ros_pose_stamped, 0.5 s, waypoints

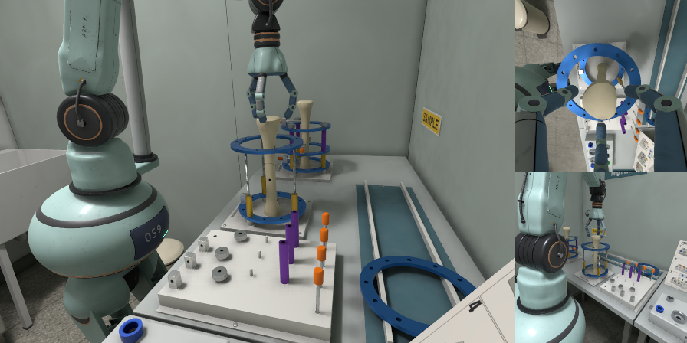R 380 138 254, -2 -1 -100, 84 -54 -1, 76, tips 0 -46 147, 41 24 147, -39 23 146. Base. Camera 560 -535 349, -29 90 -33, 96 29 -6
pose: {position: {x: 0.3800, y: 0.1384, z: 0.2539}, orientation: {x: -0.877, y: -0.481, z: 0.011, w: 0.000}}
gripper: {position: 0.0763}
thumb: {thumb_x: 0.0000, thumb_y: -0.0459, thumb_z: 0.1469}
index: {index_x: 0.0406, index_y: 0.0236, index_z: 0.1466}
middle: {middle_x: -0.0393, middle_y: 0.0230, middle_z: 0.1464}
base: {forward: 0.0000, left: 0.0000, turn_left: 0.000}

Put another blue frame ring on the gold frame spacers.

pose: {position: {x: 0.4220, y: 0.1597, z: 0.2498}, orientation: {x: -0.948, y: -0.271, z: 0.157, w: -0.055}}
gripper: {position: 0.0472}
thumb: {thumb_x: 0.0000, thumb_y: -0.0298, thumb_z: 0.1442}
index: {index_x: 0.0233, index_y: 0.0134, index_z: 0.1434}
middle: {middle_x: -0.0226, middle_y: 0.0128, middle_z: 0.1432}
base: {forward: 0.0001, left: 0.0002, turn_left: 0.000}
